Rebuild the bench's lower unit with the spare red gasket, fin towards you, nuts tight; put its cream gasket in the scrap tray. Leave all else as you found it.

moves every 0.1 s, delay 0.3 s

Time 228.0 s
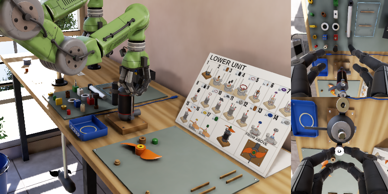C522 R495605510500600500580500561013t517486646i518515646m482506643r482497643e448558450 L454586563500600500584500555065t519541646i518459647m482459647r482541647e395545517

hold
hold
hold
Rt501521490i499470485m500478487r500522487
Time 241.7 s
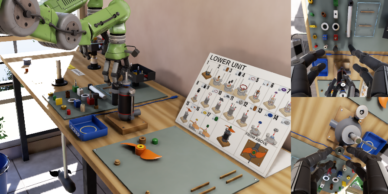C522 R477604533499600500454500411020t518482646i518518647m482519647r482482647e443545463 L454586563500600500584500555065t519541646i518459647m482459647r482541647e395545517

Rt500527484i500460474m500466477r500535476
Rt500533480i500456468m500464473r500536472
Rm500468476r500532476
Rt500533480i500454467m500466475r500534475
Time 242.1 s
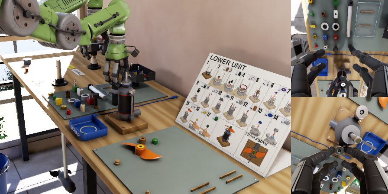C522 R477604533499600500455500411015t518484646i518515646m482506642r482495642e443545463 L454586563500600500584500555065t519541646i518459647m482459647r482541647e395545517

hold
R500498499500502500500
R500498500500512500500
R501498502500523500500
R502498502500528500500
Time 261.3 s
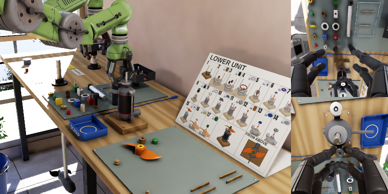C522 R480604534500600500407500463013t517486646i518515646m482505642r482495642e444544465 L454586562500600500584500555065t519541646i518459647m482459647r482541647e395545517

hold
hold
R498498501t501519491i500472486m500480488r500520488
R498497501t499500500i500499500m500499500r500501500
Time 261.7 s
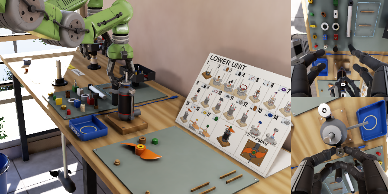C522 R480605535500600500404500472013t517486646i518515646m482505642r482495642e445544466 L454586563500600500584500555065t519541646i518459647m482459647r482541647e395545517

Rt500499500i500501500m500501500r500499500
R498494501t500499500i500501500m500501500r500499500
R499481499501502500500t501499499i500501499m500501499r500499499
R500465496501504500500t500499499i500502499m500502499r500498499
R502451490500507500500t501494500i500506500m500511502r500489502
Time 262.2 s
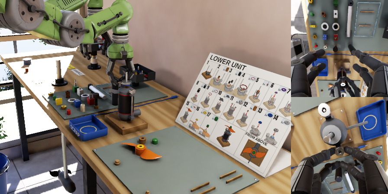C522 R480604535500600500404500473018t516484647i518518647m482507643r482493643e445544466 L454586563500600500584500555065t519541646i518459647m482459647r482541647e395545517

R504447483500511501500m500513503r500487503
R508464468500515501500t501496500m500512503r500489503
R513490454499517501500t501498500i500501500r500493502
R515514447499519501500m500504501
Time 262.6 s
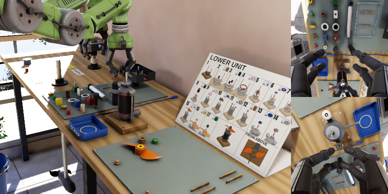C522 R480586532500600501402501482027t517479646i518522646m482515644r482484645e445540464 L454586563500600500584500555065t519541646i518459647m482459647r482541647e395545517

R516527447499520500500
R515535448499521500500
R514537450499521500500r500499500
R514537451499521500500
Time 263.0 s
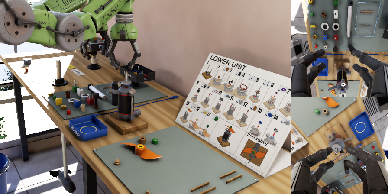C522 R486587516500600501400500505030t518477646i518523647m482522646r482478646e445549451 L454586563500600500584500555065t519541646i518459647m482459647r482541647e395545517

R514537451499520500500
R514537451499519500500
R513538451500518500500
R513538453500516500500
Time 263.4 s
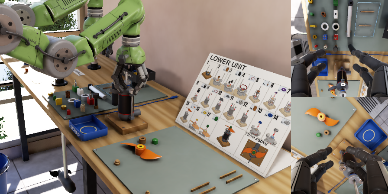C522 R492602496500600501406500534030t518477646i518523647m482523646r482477646e443561437 L454586563500600500584500555065t519541646i518459647m482459647r482541647e395545517

R512539457500513500500
R509537469500509500500
R504533482
R501519493499502499500
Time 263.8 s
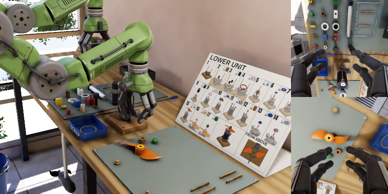C522 R499618476500600501417499556030t518477646i518523647m482523646r482477646e439568426 L454586563500600500584500555065t519541646i518459647m482459647r482541647e395545517

R499507498
R499499500500500499500
R499499499
R500500499
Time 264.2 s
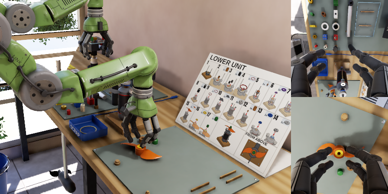C522 R501629470500600500421499562030t518477646i518523647m482523646r482477646e438570424 L454586563500600500584500555065t519541646i518459647m482459647r482541647e395545517

R500507500500499500500
R500512501500498500500
R500513501500498500500
R500510501
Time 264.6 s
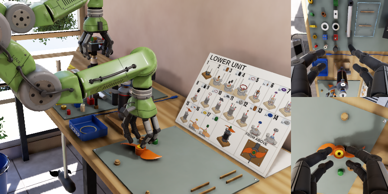C522 R501631470500600500421500561030t518477646i518523647m482523646r482477646e438570424 L454586563500600500584500555065t519541646i518459647m482459647r482541647e395545517

R500505500500499499500
hold
hold
hold
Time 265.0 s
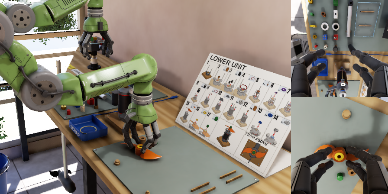C522 R501635470500600500420500559030t518477646i518523647m482523646r482477646e439570424 L454586563500600500584500555065t519541646i518459647m482459647r482541647e395545517

R500500499t500502500i500497500m500498500r500503500
R501501499500499500500t500508500i500495500m500492500r500505500
Rt500507500i500495500m500496500
Ri500495500m500496500r500505500
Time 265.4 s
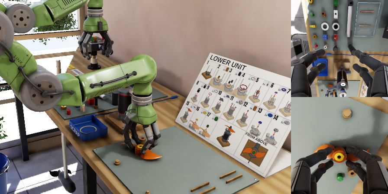C522 R501635470501600500419500559028t518478646i518522647m482522646r482478646e439571424 L454586563500600500584500555065t519541646i518459647m482459647r482541647e395545517

Rt500504500i500495500m500496500r500505500
Ri500495500r500505500
Rt500503499i500495499m500495499r500505499
Rt500506497i500491496m500491496r500509496
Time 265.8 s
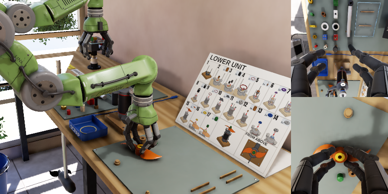C522 R502635470500600500419500558016t518485646i518516647m482516646r482484647e439570424 L454586563500600500584500555065t519541646i518459647m482459647r482541647e395545517

R499500500m500492497
Rt500506498i500492497r500507497
Rr500506498
R499498499
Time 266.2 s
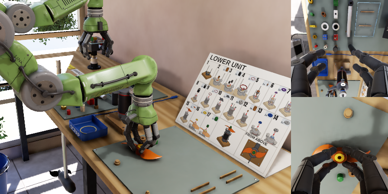C522 R502636470500600500419500558009t518487645i518513646m482513645r482488645e439570424 L454586563500600500584500555065t519541646i518459647m482459647r482541647e395545517

R499493499
R499488499
R500485499
R500485499
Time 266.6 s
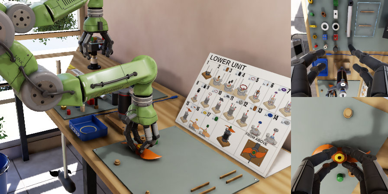C522 R501635470500600500419500558009t518488646i518513646m482513645r482488645e439570424 L454586563500600500584500555065t519541646i518459647m482459647r482541647e395545517

R499490499
hold
hold
R500499500
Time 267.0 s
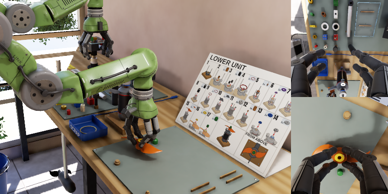C522 R501629470501600500419500558009t518488646i518513646m482513645r482488645e439570424 L454586563500600500584500555065t519541646i518459647m482459647r482541647e395545517

R499498501500500501500
R498492506497500503500
R497483512494500505500
R495474520494500504500
R493468525497500503500t500506498i500491497m500492498r500507498
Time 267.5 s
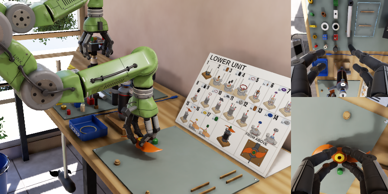C522 R501629470499600500419500558009t518488646i518513646m482513645r482488645e440569426 L454586563500600500584500555065t519541646i518459647m482459647r482541647e395545517

R492465527
R491465527500501501500t500507498m500491497r500508497
R492464526500501500500
R492464526m500493497
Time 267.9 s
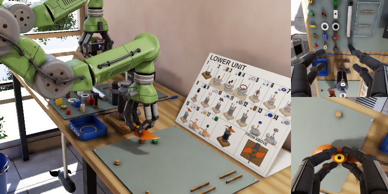C522 R499616480494600493419499558009t518488646i518513646m482512646r482488646e445563433 L454586563500600500584500555065t519541646i518459647m482459647r482541647e395545517

R492464527500501500500t500505498i500493498m500495498r500505498
R492464527t500503499i500495499m500497499r500503499
R492465527t500502499i500497499m500498499r500502500
R492464527m500498499r500501499
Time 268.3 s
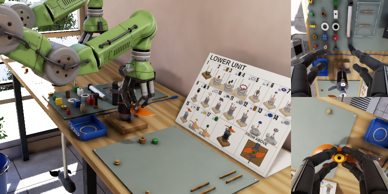C522 R496603490495600493419500559009t519488646i518513646m482512646r482488646e447556441 L454586563500600500584500555065t519541646i518459647m482459647r482541647e395545517

R491465528500501500500t500501499i500498498m500499499r500501499
R491467529501501499500i500498499r501500500
R490471532503501498500t499504499i500495498m500497499r500503499
R490477534504500498500t499507497i500490496m500492497r500508497
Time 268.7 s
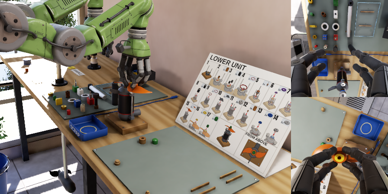C522 R492589502495600493420500560010t519487646i518514646m482513646r482487646e449546450 L454586563500600500584500555065t519541646i518459647m482459647r482541647e395545517

R490490532503500499500t500508497i500489496m500490496r500510496
R491503528502500499500
R494511517503500498500t500508497i500489496m500490496r500510496
R497512506504501497500
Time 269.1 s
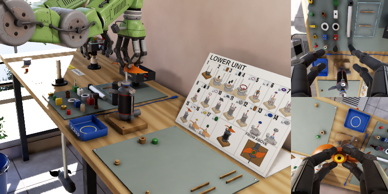C522 R488579518497600496420500561009t518488646i518513646m482512645r482488645e449540459 L454586563500600500584500555065t519541646i518459647m482459647r482541647e395545517

R498509498
R499503497502500499500r501509497
Rt499507497i501490496m501491497r501508497
Rt499506497m501492497r501507497
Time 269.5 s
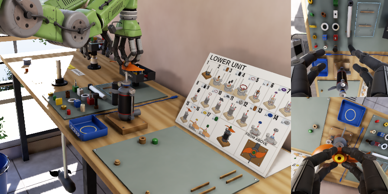C522 R486583523499600499421500561008t519489646i518513646m482512645r482489645e448545460 L454587563500600500584500555065t519541646i518459647m482459647r482541647e395545517

Ri501491497
Rt500506498i501492497m501493498r501507498
R500499498t500507497i501490496m501491497r501508497
R500500497t500508497i501489496m501490496r501509496
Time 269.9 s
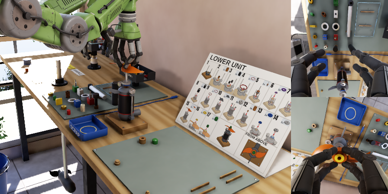C522 R486583523500600501421499561008t518488646i518513646m482512645r482488645e448545460 L454586563500600500584500555065t519541646i518459647m482459647r482541647e395545517

R500503497t499507497i501490496m501491496r501509496
R499506498i501491496m501492497r501507497
R499508498t499505498i501493497m501495498r501505498
R499510498t500503499i501495499m501496499r501503499
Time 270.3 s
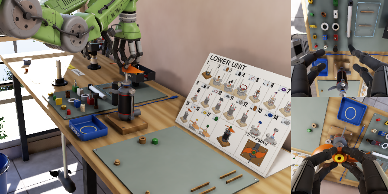C522 R487584523500600501421499561008t519489646i518513646m482512646r482489645e448546460 L454586563500600500584500555065t519541646i518459647m482459647r482541647e395545517

R499510499i501495499m501496499r501503499
R499509499t500504498i501494498m501495498r501504499
R500509498i501494498m501495498r501504499
R499509498i501495498m501496499r501503499
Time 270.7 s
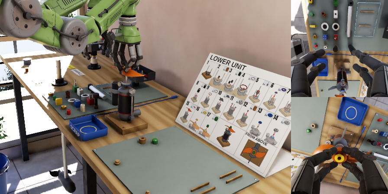C522 R486588522500600500421499561009t518488646i518513646m482513646r482488646e448548459 L454586563500600500584500555065t519541646i518459647m482459647r482541647e395545517

R499508498i501495498m501496499r501504499
R499507499i501494497m501495498r501505498
R500505498i501493497m501494497r501505498
Ri501494498m501494498r501505498
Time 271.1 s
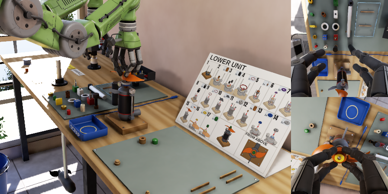C522 R486592523500600500421499561009t519488646i518513646m482513646r482488646e447549458 L454586563500600500584500555065t519541646i518459647m482459647r482541647e395545517

Rt499506498i501493498m501494498r501506498
Ri501492497m501493497r501507497
Ri501493497m501494498r501506498
Rt500503499i501496499m501497499r501503499
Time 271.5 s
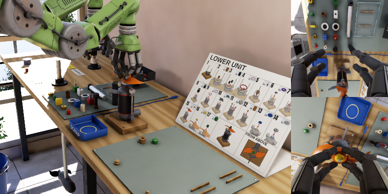C522 R487594522500600501421499561009t518488646i518513646m482512646r482488646e447550458 L454586563500600500584500555065t519541646i518459647m482459647r482541647e395545517

Rt501500500i500500501m500500501r500500501
Rt500499500i500501500m500501500r500499500
Rt500498500i500502500m500502500r500498500
R499500499t500497500r500497500
Rt500497500i500503500m500503500r500497500
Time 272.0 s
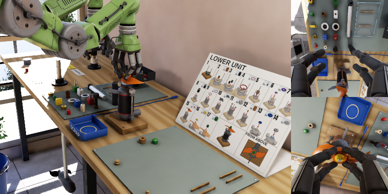C522 R487593522500600501421499561011t519487646i518514647m482513646r482487646e447550458 L454586563500600500584500555065t519541646i518459647m482459647r482541647e395545517

Rt500492500i500508500m500508500r500491500
hold
Rt500495500
hold
